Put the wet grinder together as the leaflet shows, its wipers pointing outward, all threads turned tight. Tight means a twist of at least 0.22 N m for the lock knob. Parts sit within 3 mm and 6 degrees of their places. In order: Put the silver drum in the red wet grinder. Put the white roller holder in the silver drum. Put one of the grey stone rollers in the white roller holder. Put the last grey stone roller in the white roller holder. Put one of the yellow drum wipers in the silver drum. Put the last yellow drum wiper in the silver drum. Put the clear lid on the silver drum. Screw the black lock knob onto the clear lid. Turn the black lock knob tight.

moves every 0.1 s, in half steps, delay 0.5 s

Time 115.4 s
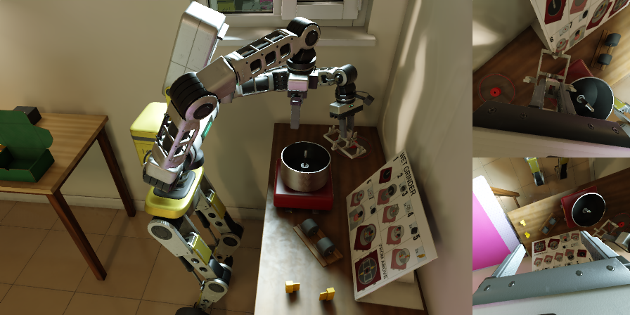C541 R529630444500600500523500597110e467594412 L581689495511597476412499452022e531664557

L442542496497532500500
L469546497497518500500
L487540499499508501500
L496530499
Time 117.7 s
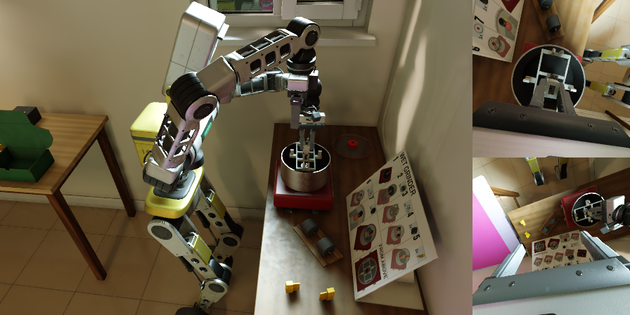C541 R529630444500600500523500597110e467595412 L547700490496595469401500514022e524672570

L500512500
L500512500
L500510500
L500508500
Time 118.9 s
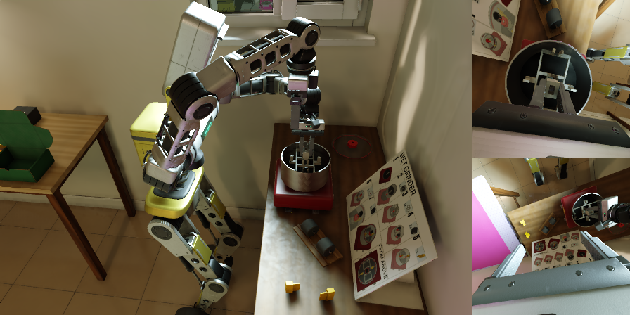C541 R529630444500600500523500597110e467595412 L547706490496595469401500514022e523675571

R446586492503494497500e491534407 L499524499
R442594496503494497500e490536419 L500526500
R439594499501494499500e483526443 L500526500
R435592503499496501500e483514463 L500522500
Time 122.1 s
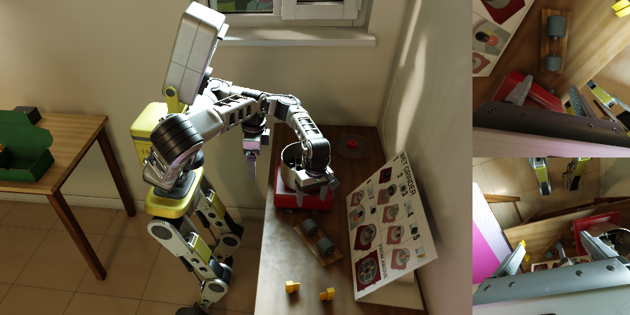C541 R499674444500600500515500599110e460603386 L545721443498600497406497467073e532673517

hold
L500512500
L500524500
L501532499500498500500
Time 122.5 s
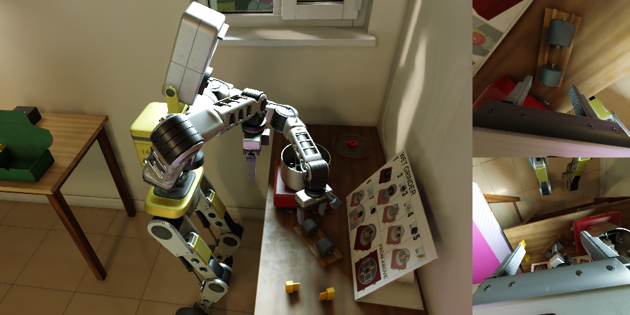C541 R499674444500600500515500599110e460603386 L546732438500600500410500457073e529677509

L501536499
L500538500
L500538500
L500532500
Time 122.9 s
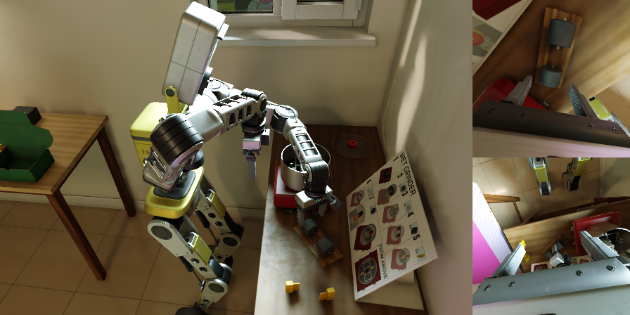C541 R499674444500600500515500599110e460603386 L546735438500600500410500457073e528679508

L500526500
L500514500
L500504500
hold
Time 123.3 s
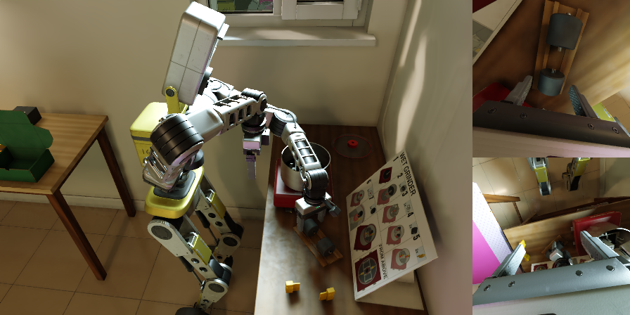C541 R499674444500600500515500599110e460603386 L546743438500600500410500456073e527682507

L501500501500500500460
L500500500500500500460
L500500500500500500460
L500500500500500500490
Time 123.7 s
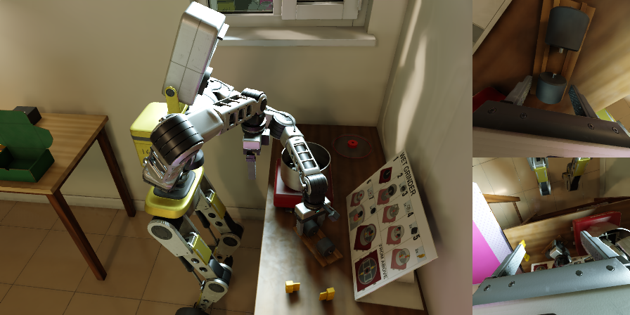C541 R499674444500600500515500599110e460603386 L546747438500600500410500456073e526684507

L500498500500500500490
L500490500500500500490
L500480500
L501470499
L500464500
L499468499
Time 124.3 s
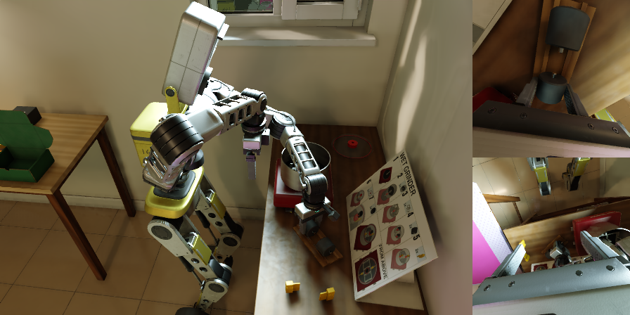C541 R499674444500600500515500599110e460603386 L546747438500600500410500456051e526684507

L499474499
L500486500
hold
hold
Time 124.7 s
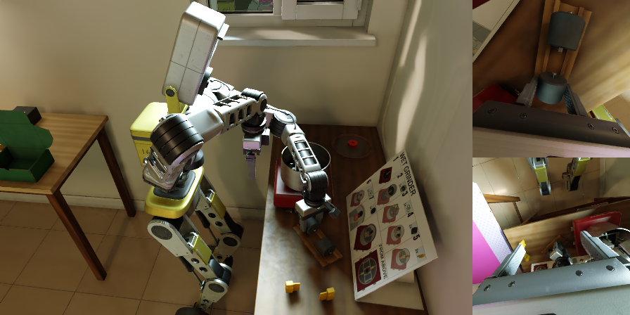C541 R499674444500600500515500599110e460603386 L546742438500600500410500456051e527682508

hold
L499470507499512496500
L500440517497524492500
L507418533496534487500
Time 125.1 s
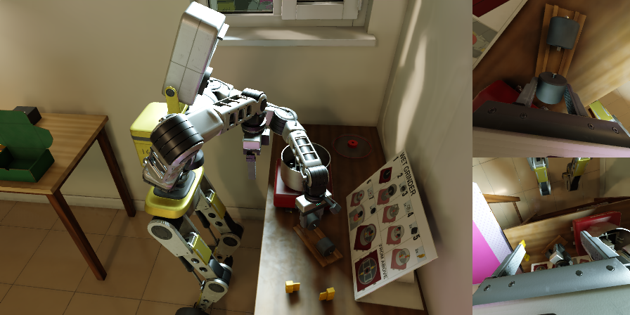C541 R499674444500600500515500599110e460603386 L546738438500600500410500456051e528680508

L510410544497540486500
L514404551499536487500
L516402555500528492500
L514406559501520496500
L513412566503514500500
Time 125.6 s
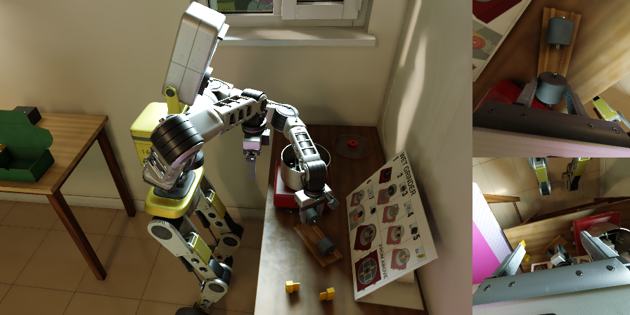C541 R499674444500600500515500599110e460603386 L546732440504600499407503464051e530677511

L510422578503510503500
L504434589503510506500e497456574
L500450599506510508500e490452586
L497464605506512508500e483462591
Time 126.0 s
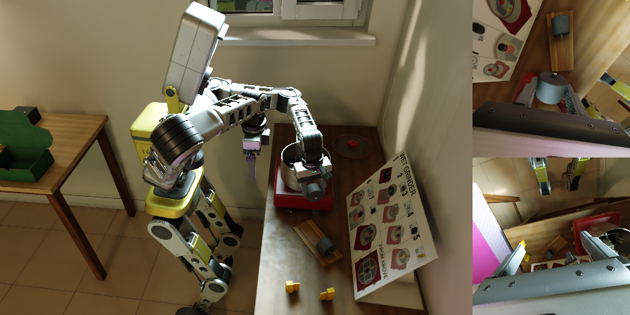C541 R499674444500600500515500599110e460603385 L549709452513599495401512491051e535664528

L496482606504514510500e477484593
L494502605504512510500
L494528593506510508500
L494552576504510507500
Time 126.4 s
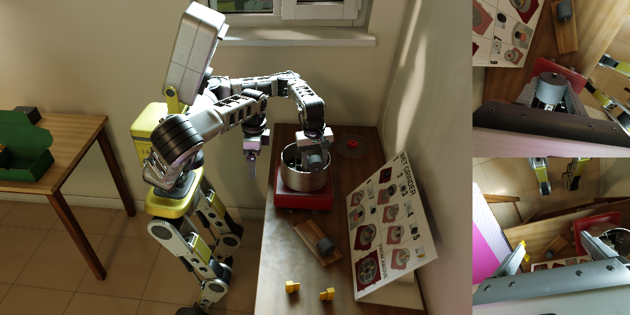C541 R499674444500600500515500599110e460603385 L550693470510599496400510500051e534655544

L497562548503506506500
L500562525501504501500
L499554510501502501500
L499544504
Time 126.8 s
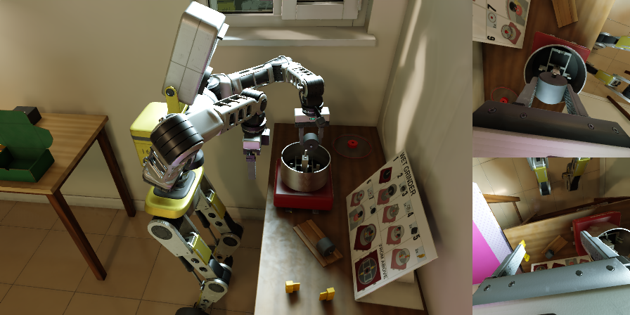C541 R499674444500600500515500599110e460603385 L550690490504600498400504509051e530653559

L500534500
L500526500
L500514500
L500502500
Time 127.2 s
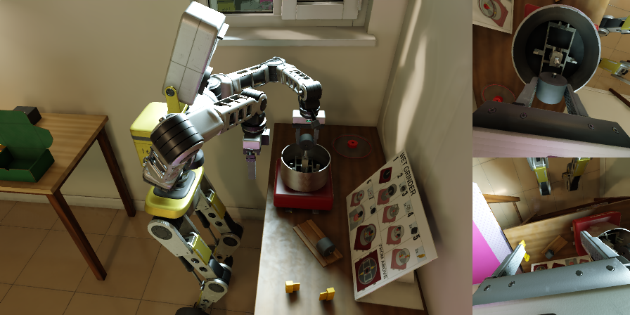C541 R499674444500600500515500599110e460603385 L549705502500600500401500515051e525661570

hold
hold
L500502500
L499506499
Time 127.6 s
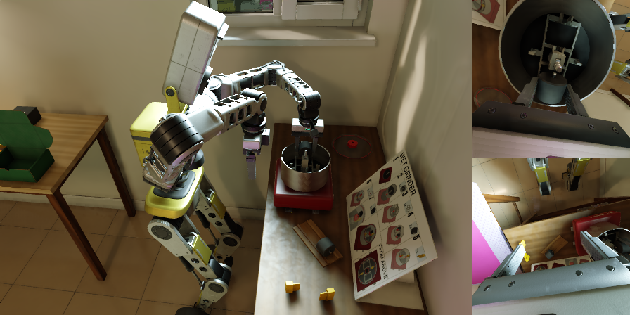C541 R499674444500600500515500599110e460602386 L549712502500600500401500514051e525664570

L499512499
L499514499
L500518500
L500520500
L500522500
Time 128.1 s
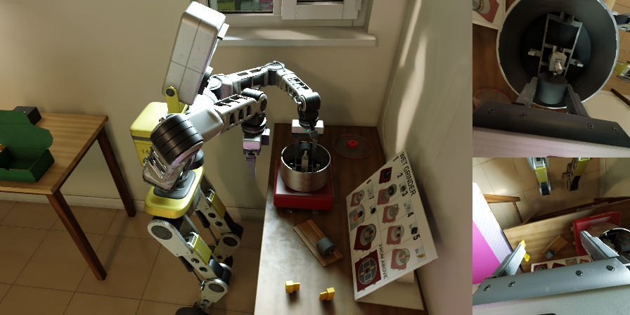C541 R499674444500600500515500599110e460602386 L549713502500600500401500514051e525664570

L500522500
L500520500
L500518500
L500516500
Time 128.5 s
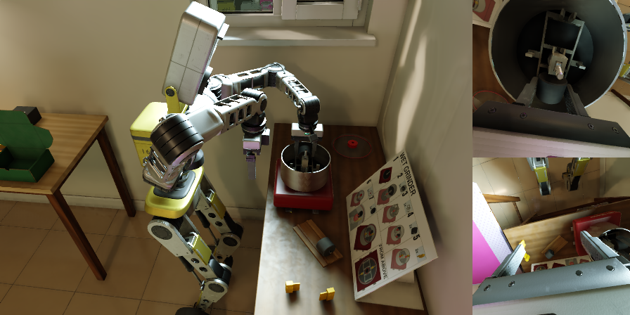C541 R499674444500600500515500599110e460602386 L549717502500600500401500514051e525666570

L500514500
hold
hold
L500498500
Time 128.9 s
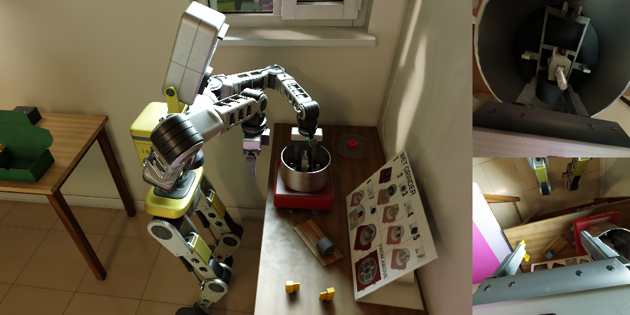C541 R499674444500600500515500599110e460602386 L549721502500600500401500514051e525668570

hold
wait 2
L500500500500500500511
hold
hold
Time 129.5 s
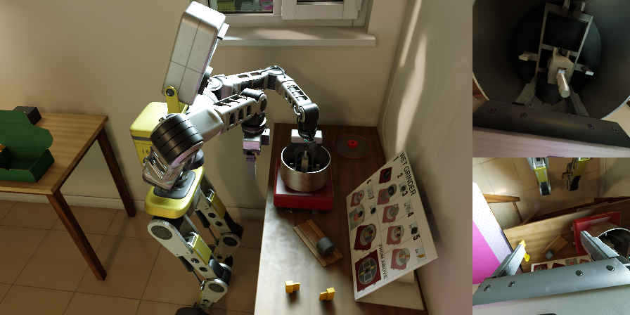C541 R499674444500600500515500599110e460603386 L549723502500600500401500514051e525669570

hold
R507506496501504501495 L500494500
R527518484504516501500 L500480500
R547536476507526501495 L500464500
R564556470508532503500e534524491 L500450500
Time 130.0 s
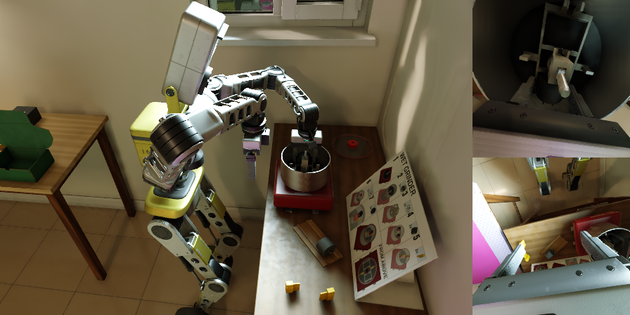C541 R499674444500600500515500599110e460602386 L549723502500600500401500514062e525669570

R572568467508536503495e545534489 L504440501500498500500
R574574466508534503500e552552479 L513436507500494500500
R575576465508532506495e554566474 L528440514499490501500
R576574463508530506500e554576474 L551450525499484504500
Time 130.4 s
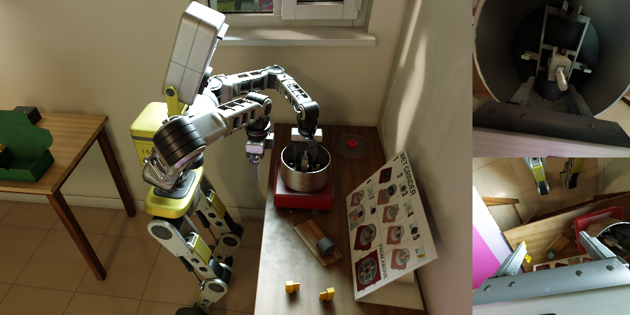C541 R505678441499600503526497597100e463605384 L549719502500600500401500514062e525667570

R578570462506528506495e548570483 L571466537499480504500
R579568460504528504500e545564494 L582490545499480504500
R579570460503530506494e547570499 L583512555500482503500
R578570462501532507500 L575530564501484501500
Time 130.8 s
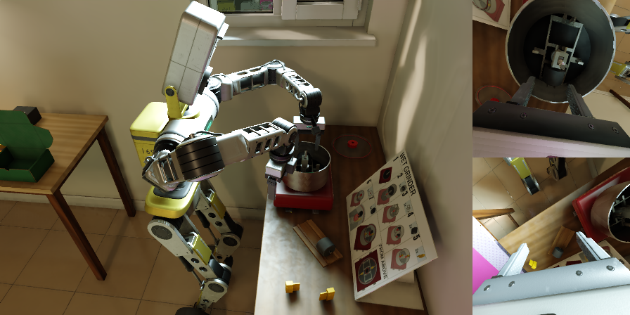C541 R518692435497600509547493588090e471612381 L551707503500600500401500511062e525663570

R575572462501536507496 L562544568501484499500
R571574466500538508500 L547556575501484496500
R564576473500534508500 L533558575503484494500
R549570482500526506500e535568527 L518552566503486494500
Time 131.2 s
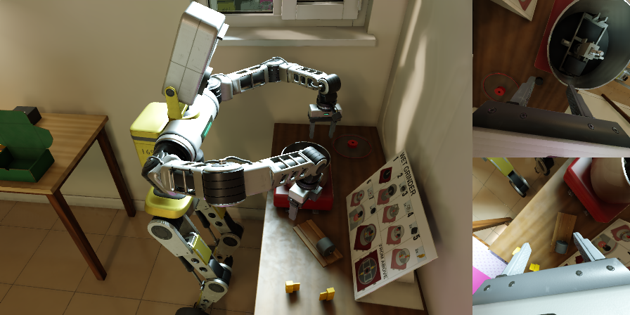C541 R536707426495599514566492575079e482627378 L566702512497600498400497497062e525660570

R531552489500518503500e520550517 L510538549503488494500
R514526497500510500500e507524507 L503518523
L500504506
hold
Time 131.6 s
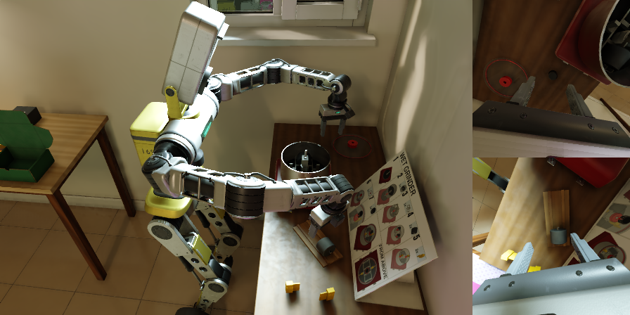C541 R551724418492598517584498555075e492642382 L579712527498600499401497485062e524663572

R500498500
hold
R500500500
R500508503
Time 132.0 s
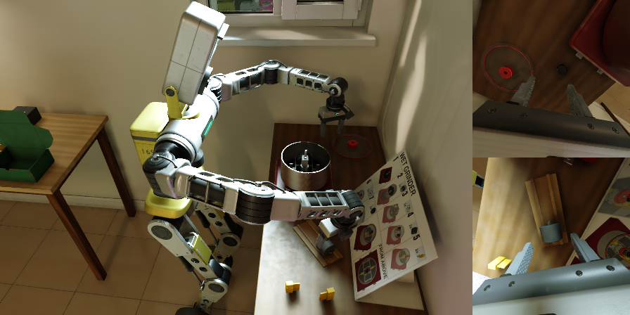C541 R557733416491598518590500544075e497653386 L581718536501600500402501478062e521666577

R497518506
R496528507
R496536507
R496538507
R496538507
R497534506
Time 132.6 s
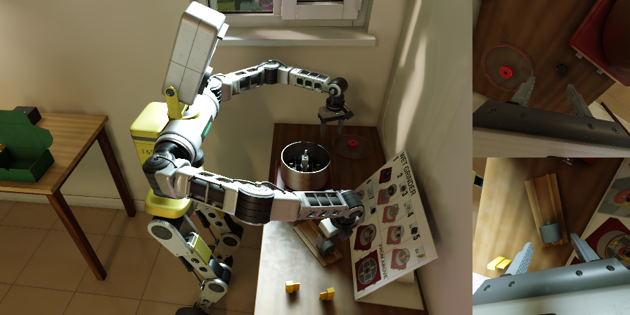C541 R557734416492598518590499545075e498654386 L581718536501600500402501478062e521666577

R499528504
R500516503
hold
hold
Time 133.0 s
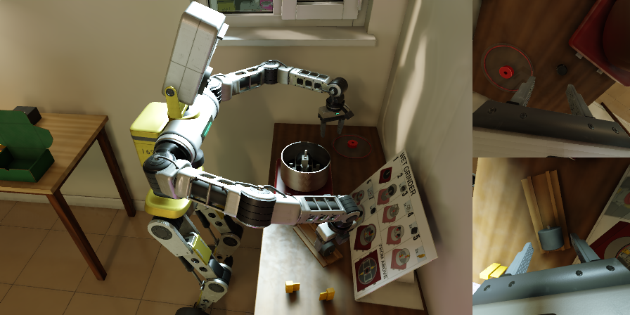C541 R556742418492598518590500545075e499658387 L581718536501600500402501478062e521666577

R499500501499500501460
R500500500499500501460
R500500500500500500460
R500500500500500500490
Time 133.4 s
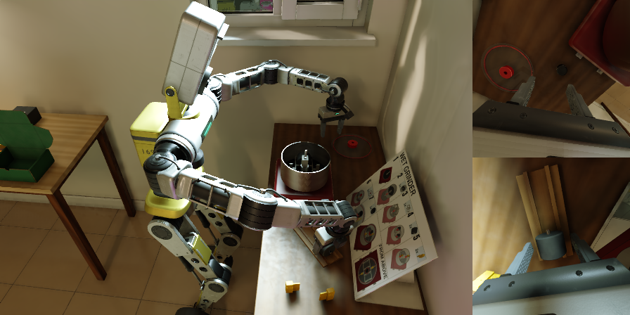C541 R556747419492598518590500545075e499660388 L581718536501600500402501478062e521666577

R500496500500500500490
R500488500500500500490
R500476500
R500468500 L500500500
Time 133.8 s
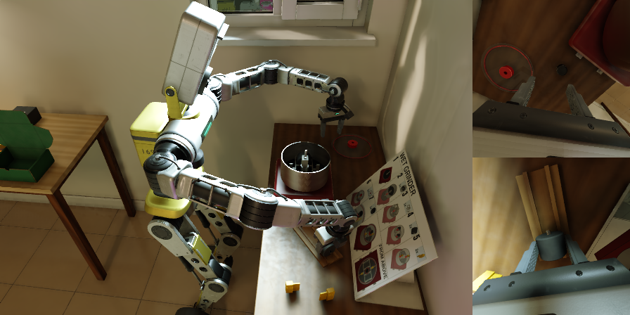C541 R556747419491598517590500545052e499660388 L581718536501600500402501478062e521666577

R501464499
R500470500
R500478500
R500488500
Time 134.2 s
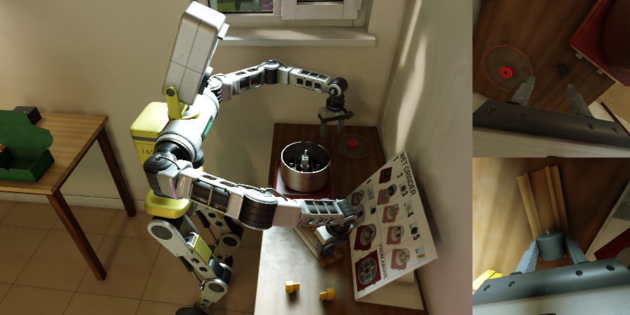C541 R555745419491598517590500545051e499660388 L581718536501600500402501478062e521666577

hold
hold
R499474513500506500500
R496446527500516500500
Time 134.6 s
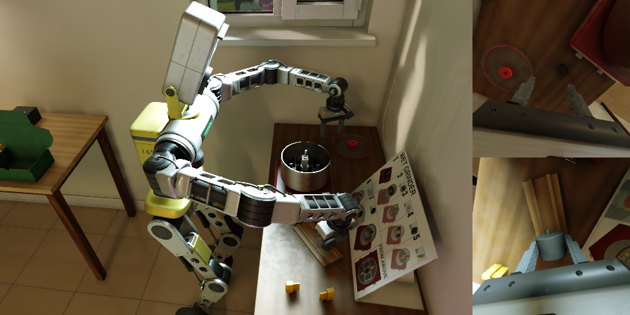C541 R555739419491598517590500545051e498656387 L581718536501600500402501478062e521666577

R493428547500524497500e494444503
R489424562500528497500e494436511
R487422572500528500500
R483422576500528500500
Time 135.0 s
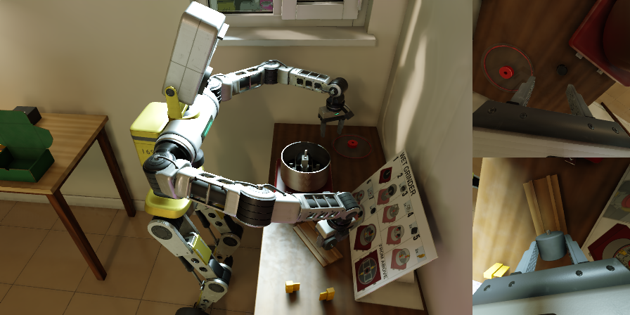C541 R555737419491598517590500544051e498655386 L581718536501600500402501478062e521666576

R482422578500526500500
R482424581501522499500
R482432583501520501500
R485440589501520501500e501454552
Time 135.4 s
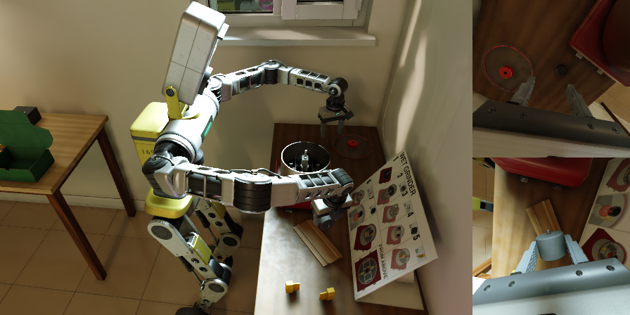C541 R554722430496598518596499527051e497644387 L581718536501600500402501478062e521666576

R486454596500518500500
R486468599500518500500
R490490595501518501500
R493512583501516501500
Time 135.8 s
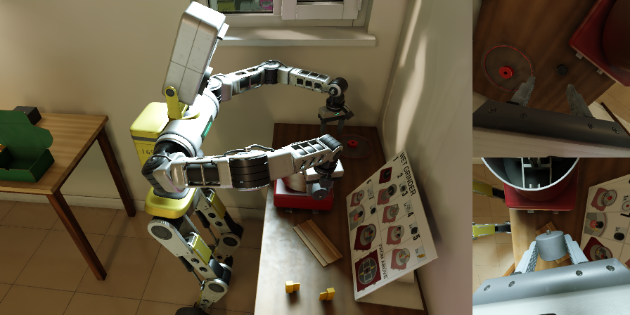C541 R549704450500598519600499506051e496630395 L581718536501600500402501478062e521666576

R496534561501510501500
R499544535500506500500
R500546514
R499542504
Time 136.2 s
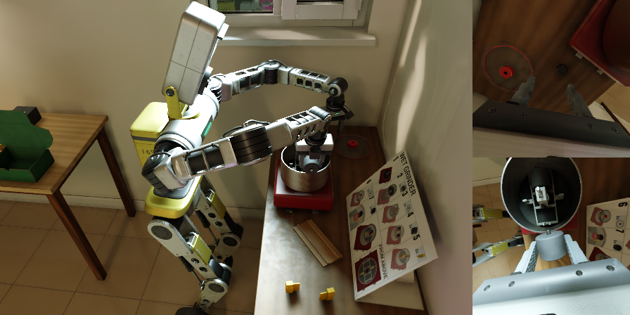C541 R546697471502598519600499492051e498624410 L581718536501600500402501478062e521666576

R499532499e506510506
R499524499e504506504
R500512500e503504503
R500504500
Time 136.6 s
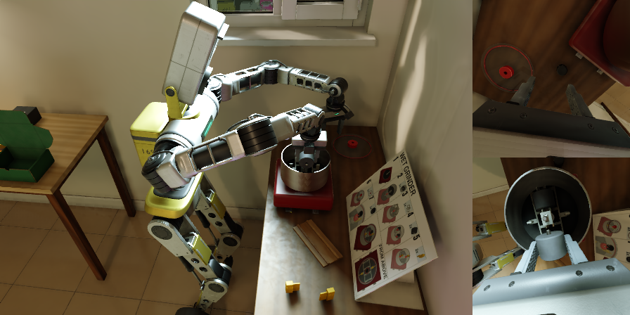C541 R546705480502598519599500487051e501627417 L581718536501600500402501478062e521666576

hold
hold
R500502500
R500506500
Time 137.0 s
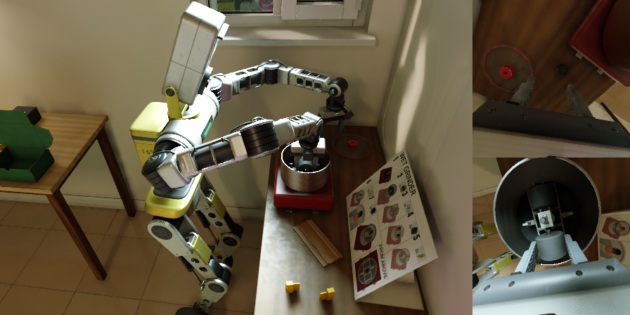C541 R546712480503598519599500487051e502630418 L581718536501600500402501478062e521665576

R500512500
R500516500
R501518501
R501520501
R500520500
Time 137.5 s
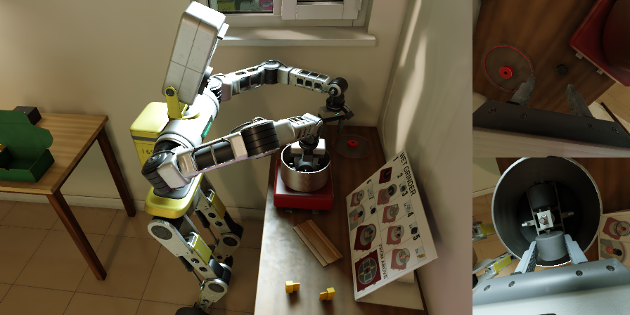C541 R546712480503598519599500487051e502630418 L581718536501600500402501478062e521666576

R499520499
R497522500
R499522501
R500518500
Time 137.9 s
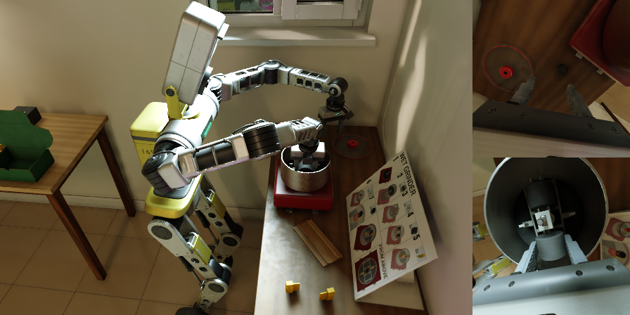C541 R546717481503598519599500487051e504633419 L581718536501600500402501478062e521666577

R501512499
R500506500
hold
R500504500500500500500
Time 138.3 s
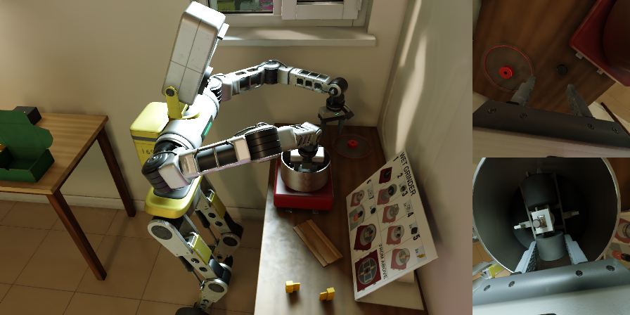C541 R546721481503598519599500487051e504635419 L581718536501600500402501478062e521666576

hold
R500500500
hold
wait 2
R500498500
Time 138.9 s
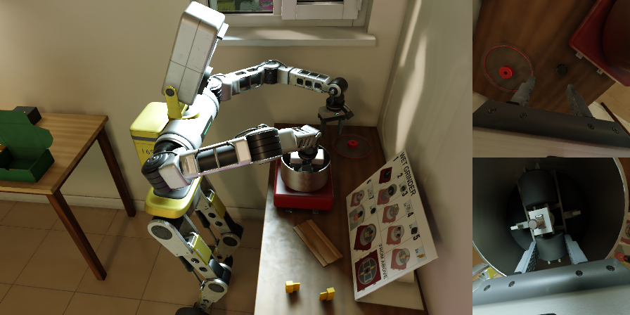C541 R546723481503598519599500487051e505636419 L581718536501600500402501478062e521666576

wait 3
R500498500500500500511
R500500500
hold
R500490500
R500474500
R500454500
R499438499
R497432486500496500500
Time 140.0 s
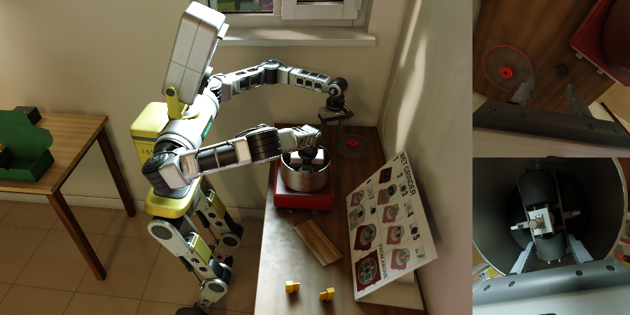C541 R546723481503598519599500487062e505636419 L581718536501600500402501478062e521666576

R493436465503492500496
R489454438503486500500
R483480412501478499500
R479506397501470496500e469498412
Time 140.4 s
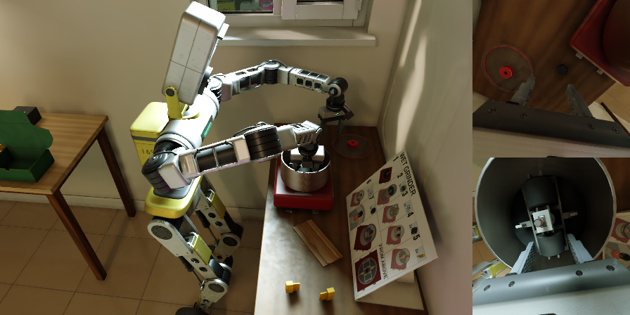C541 R546716481503598519599500487062e503631418 L581718536501600500402501478062e521666576

R479526388500466494496
R480534387499462493500
R479540388500456492500
R479542388497450489500
